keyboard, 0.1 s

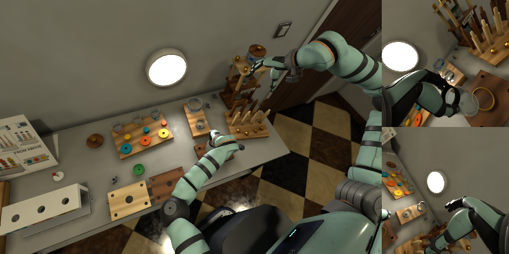R 280 442 448, 0 100 0, -58 0 81, 81, tips 13 -10 103, 20 89 104, 5 90 105. L 165 772 360, 0 100 -1, 23 -1 -97, 38, tips 13 -13 105, 20 -64 105, 5 -63 105. Base. Camera 965, 6 87 49, 100 -7 0

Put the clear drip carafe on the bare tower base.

L> d10 f13 w5 e1 x14
